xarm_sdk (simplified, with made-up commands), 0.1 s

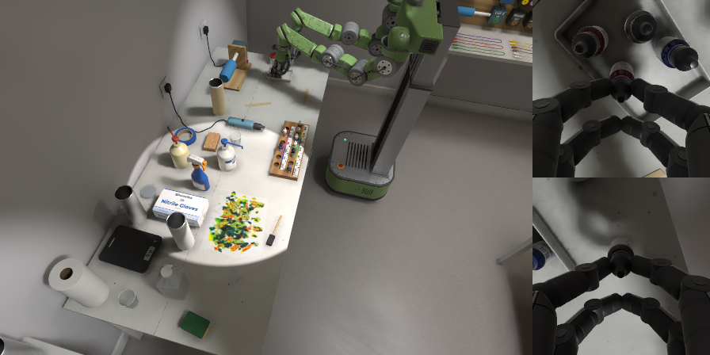R 588 -187 78, 0 0 -100, -40 -92 0, 12, tips 18 -14 146, 18 14 146, -18 6 143, -18 -6 143. L 634 -36 63, 1 0 -100, -61 -80 -1, 12, tips 19 14 146, 18 -14 146, -18 -6 143, -18 7 143. Base. Camera 312 1610 1328, 14 -56 -82, -97 -25 1
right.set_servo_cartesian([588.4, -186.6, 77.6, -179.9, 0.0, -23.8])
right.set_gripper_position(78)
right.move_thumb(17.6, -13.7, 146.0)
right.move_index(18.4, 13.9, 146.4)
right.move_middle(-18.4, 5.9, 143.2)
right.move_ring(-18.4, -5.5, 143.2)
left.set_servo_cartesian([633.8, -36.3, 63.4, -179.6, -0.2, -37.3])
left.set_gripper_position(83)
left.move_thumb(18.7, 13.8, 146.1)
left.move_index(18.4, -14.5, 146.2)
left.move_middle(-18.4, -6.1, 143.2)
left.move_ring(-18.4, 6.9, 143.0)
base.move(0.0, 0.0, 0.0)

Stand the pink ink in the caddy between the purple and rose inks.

right.set_servo_cartesian([588.4, -186.5, 77.6, -179.9, -0.1, -23.8])
right.set_gripper_position(1)
right.move_thumb(17.7, -1.6, 140.9)
right.move_index(21.4, -4.2, 139.4)
right.move_middle(-18.4, -3.3, 139.0)
right.move_ring(-18.4, 3.3, 138.5)
left.set_servo_cartesian([633.5, -34.8, 63.5, -179.6, -0.2, -37.3])
left.set_gripper_position(0)
left.move_thumb(18.9, 6.2, 142.9)
left.move_index(18.4, -3.2, 142.3)
left.move_middle(-18.4, -3.8, 142.2)
left.move_ring(-18.4, 4.5, 142.0)
base.move(0.0, 0.2, 0.0)
